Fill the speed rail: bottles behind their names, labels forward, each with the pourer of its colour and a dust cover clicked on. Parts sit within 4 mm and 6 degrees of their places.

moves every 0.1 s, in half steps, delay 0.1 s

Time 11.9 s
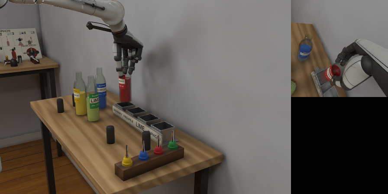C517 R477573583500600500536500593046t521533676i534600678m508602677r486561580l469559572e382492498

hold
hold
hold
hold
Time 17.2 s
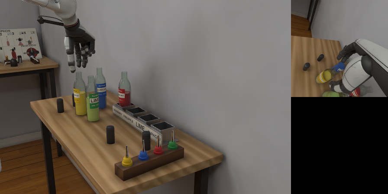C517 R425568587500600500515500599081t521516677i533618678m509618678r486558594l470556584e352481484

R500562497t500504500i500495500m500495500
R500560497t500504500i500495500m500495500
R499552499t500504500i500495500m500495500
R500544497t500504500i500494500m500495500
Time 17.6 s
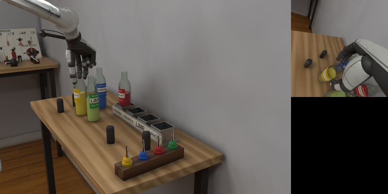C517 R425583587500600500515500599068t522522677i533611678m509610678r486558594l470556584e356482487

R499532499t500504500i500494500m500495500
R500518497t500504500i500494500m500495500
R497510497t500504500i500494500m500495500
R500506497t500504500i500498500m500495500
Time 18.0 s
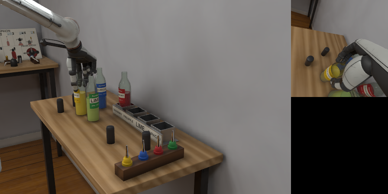C517 R425590587500600500515500599058t522526677i533604678m509605678r486558594l470556584e357482489

Rt500504500m500501500
R500500497t500504500
Rt500505500
Rt500505500
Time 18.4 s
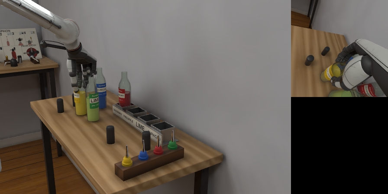C517 R425591587500600500515500599052t522531677i534603679m509604678r486558594l470556584e357483489

Rt500501500i500497500m500499500
Rt500512497i499491498m500493498r500500498l500500498
Rt501525493i498484496m500487496r500500496l500500496
Rt503534490i498480495m499484495l501500496
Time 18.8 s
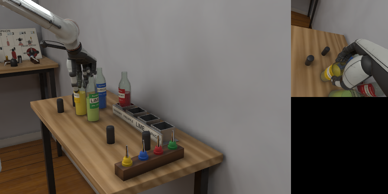C517 R425591587500600500515500599048t522533677i534602678m509603677r486558593l470556583e357483489

R499494499r500500496l501501496
R500478497t503534490m500485495r500500496l501501496
R500458497r499500496
R500434497r499501496l500501497
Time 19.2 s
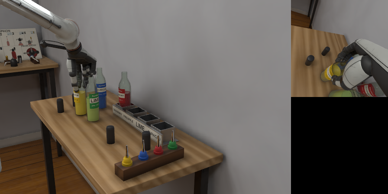C517 R425589587500600500515500599046t522534676i534601678m509602677r486557587l470557578e356482488

R499416499m499485496r500501496l500501497
R499400499
R499390499500502500500r500501496l500501497
R501388499
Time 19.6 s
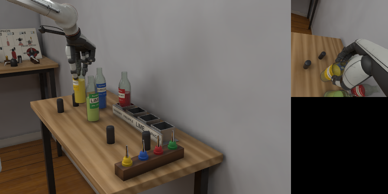C517 R425570587500600500515500599046t522534676i534601678m508602678r486558583l470558575e352481483

R506388497
R517392492499502501500m500485495r499502498l500501499
R528396486
R547408479500502500500
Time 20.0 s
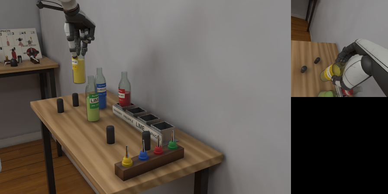C517 R427547586500600500516500599046t522534676i534601678m508602678r486560580l469559573e351481483

R568420472500502500500
R584444465499502501500
R592464462
R598478460500502500500
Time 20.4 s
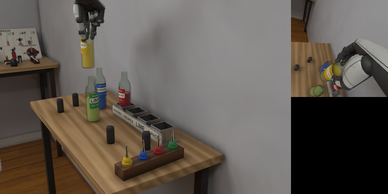C517 R440533581500600500518500598046t522534676i534601678m509602678r486560579l469560572e357482486

R599488458
R598494460500502500500
R598498460
R595508460499504499500
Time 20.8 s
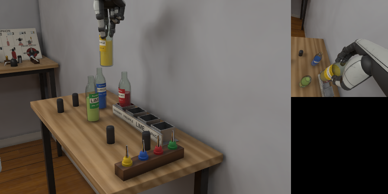C517 R465531572499600500519500598046t522534676i534601678m509602678r486560579l469560572e377489492

R591524461
R579546467
R567568471501502499500
R547584479
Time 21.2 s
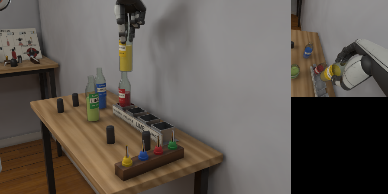C517 R484539564499600500520501598046t522534676i534601678m509602677r485560579l469560572e390496493

R526592486500502497500
R509590494
R499580499
R496568499
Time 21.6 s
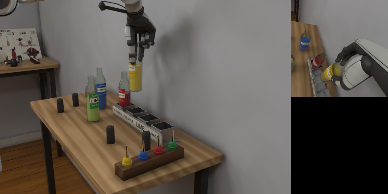C517 R490559562499600500521500598046t522534676i534601678m509602677r485560579l469560572e392497493

R494556500501502499500
R496542501
R497532500
R499516499
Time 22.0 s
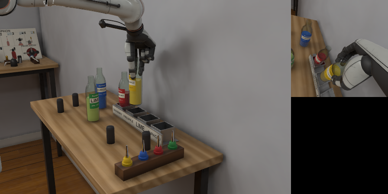C517 R490572562499600500522500597046t522534676i534601678m509602677r485560579l469560572e392497493

hold
hold
R496494499
R496496499
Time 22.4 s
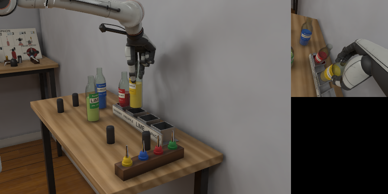C517 R490573562500600500522500597046t522534676i534601678m509602677r485560579l469560572e392497493

R497502497
R496508496500500497500
R496516496
R496520499
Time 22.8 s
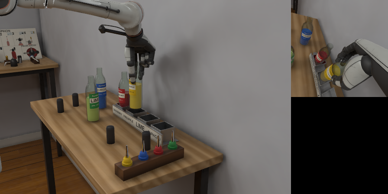C517 R490575561501600500522500597046t522534676i534601678m509602677r485560579l469560572e391496492

R499530499
R499534499
R499534499
R499530499
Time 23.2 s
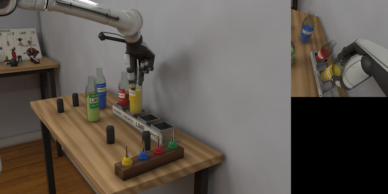C517 R490583561501600500522500597046t522534676i534601678m509602677r485560579l469560572e392497493

R499524499
R496516499
R497512497
R499508499
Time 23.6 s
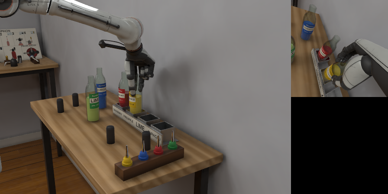C517 R490588561501600500522500597046t522534676i534601678m509602677r485560579l469560572e393498493

R499504499
R497500500
R499500499
hold
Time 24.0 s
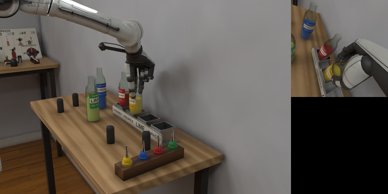C517 R490590561501600500522500597046t522534676i534601678m509602677r485560579l469560572e393498493

hold
Rt501517496i498490498m500492498
Rt499500500i500499500m500499500
Rt500499500i500501500m500501500
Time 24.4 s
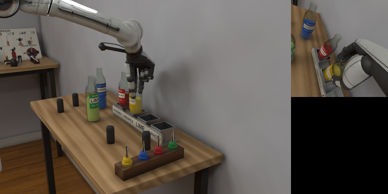C517 R490590562501600500522500597047t522534676i534602678m509602677r485560579l469560572e393498493

Rt500499500i500502500m500502500
Rt500499500i500502500m500502500
Rt500498500i500503500m500503500
Rt500490500i500508500m500508500r500500504l501497503
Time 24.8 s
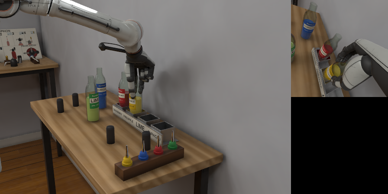C517 R490590561501600500522500597052t522531676i534604678m509605678r485560579l469560572e393498493

R497492500t500485500i500513500m500513500r500498505l500498504
R497472500t500485500i500512500m500513500r501496506l501497508
R499448499m500507500r500498507l501499505
R499426499500498500500
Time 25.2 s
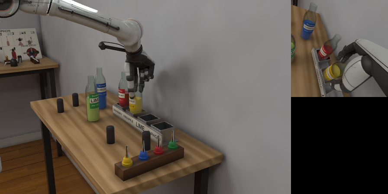C517 R490586562501600500522500597081t522516677i534617678m509618678r486557586l469556578e392497493

R494414500500496500500i499501500r500500506l501500502
R479404501500490500500r500500503l500500502
R459410504499484501500r500500503l500500502
R431436509499478501500r500500502l500500503
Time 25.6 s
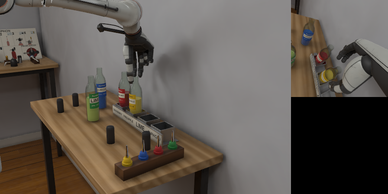C517 R487568562501600500517499599084t522514676i533619678m509619678r486557592l469556582e388494492

R404464513500476503500
R392484513500474503500
R390492513500474503500l501499501
R395498513499476501500
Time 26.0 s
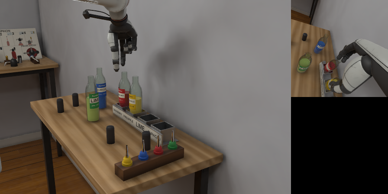C517 R467560565502600501499499600084t522514676i533619678m509619678r486557594l469556584e375487489

R401498513499478504500
R414500512499482504500
R432508508500486503500
R453522504500490503500
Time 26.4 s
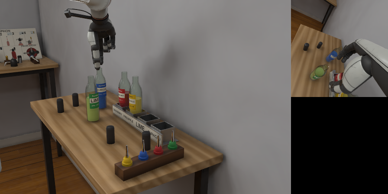C517 R449560567501600500485500599084t522514676i533619678m509619678r486557594l470555585e367484488

R473530501500492503500
R489520500
hold
hold
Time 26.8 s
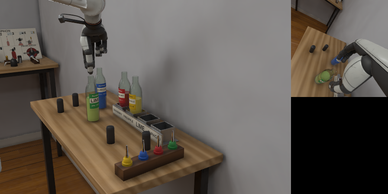C517 R442565568501600500479500598084t522514676i533619678m509619678r486557594l470555585e365484487

R499518499t500504500i500497500m500497500
R499538499t500506500i500496500m500495500
R499552496i500496500
R499556496t500505500i500495500m500495500
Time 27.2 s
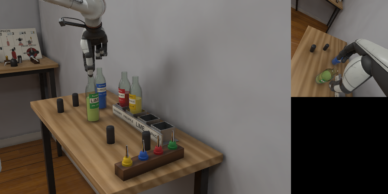C517 R442570568500600500479500598077t522518676i533616678m509616678r486557594l470555585e366484488

R499562496t500504500i500495500m500495500
R499560499t500504500i500495500m500495500
R499554499t499504500i500495500m500495500
R497542497t499504500i500495500m500495500
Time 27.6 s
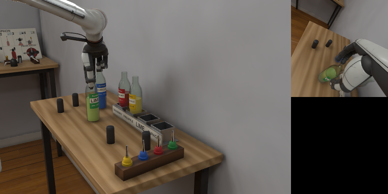C517 R442582568500600500480500598067t522522676i533611678m509610678r486557594l470555585e369485489

R499530499t500504500i500494500m500495500
R499520499t500504500i500494500m500495500
R499510499t500504500i500494500m500495500
R497506497t500504500i500499500m501500500
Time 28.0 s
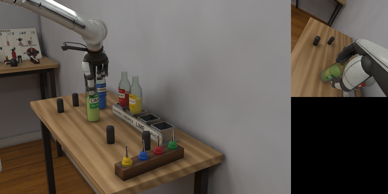C517 R442590568500600500480500598056t521527676i533604678m509605678r486557594l470555585e371486490

Rt500504500
Rt500504500m500502500
R500498497t500504500
Rt500501500i500498500m500499500
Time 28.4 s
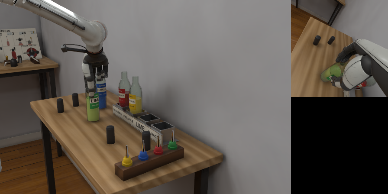C517 R442591568500600500480500598052t521531677i533604678m509605678r486557594l470555585e371486490

Rt501512497i500492498m500493498r500501498l500501498
Rt502525494i499485497m500487496r500500496l501500496
Rt503534491i498482496m499483495r500500496l501501496
Rr500500496l501501496
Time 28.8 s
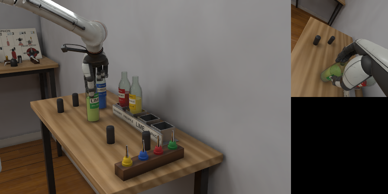C517 R442591568500600500480500598048t522533676i534601678m509603677r486557591l470556582e371486490

R499494499t502534490i498482496m499484495r500500496l501501496
R499478499500504500500r500500496
R501456496500512500500r500501496l500501497
R509434486500524500500r499501496l500501497
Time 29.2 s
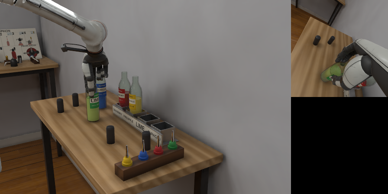C517 R442590568500600500481500598047t521534676i534601678m508603677r486557587l470557578e370486490

R520424475500536500500
R537434455501550499500t503533490m500483495r499501496l500501497
R553454437500560500500
R561472428500564500500
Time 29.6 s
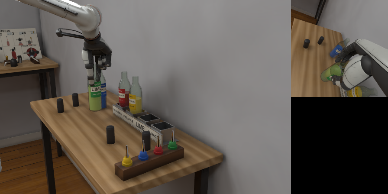C517 R449575561500600500513500599046t521534676i534601678m509603678r486558582l469558574e359482483

R564482431499566499500r500502499l500501499
R567488440497566497500
R568488450499564496500
R572488460499562496500r499502499
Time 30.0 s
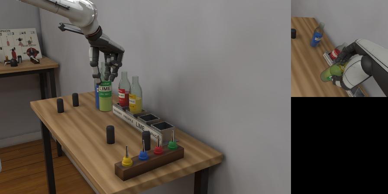C517 R461572548498600500554501584046t521534676i534601678m509603678r486559580l469560573e356481480

R571488469497558497500
R574488481497556497500
R575490488499554496500
R575490493499550496500
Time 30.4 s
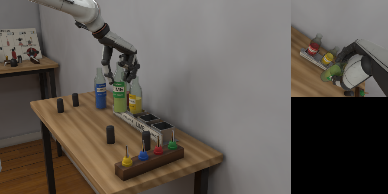C517 R479570541498600501589501546046t521534676i534601678m509603678r485561580l469560572e361483483

R578488496497550497500
R581490499497550497500
R574496501497542497500
R558504499497530497500
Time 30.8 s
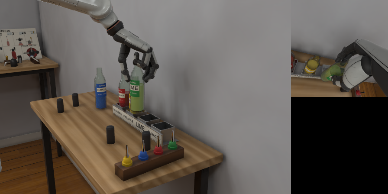C517 R497569540499600502599501510046t521534676i534601678m509603678r485561580l469560572e374487489

R534516500497522497500
R514522500497514497500
R503514500
hold
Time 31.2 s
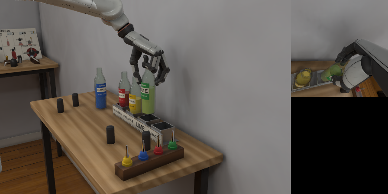C517 R503573540499600501600501495046t521534676i534601678m509603678r485561580l469560572e379489492

hold
hold
hold
R499506504500504500500
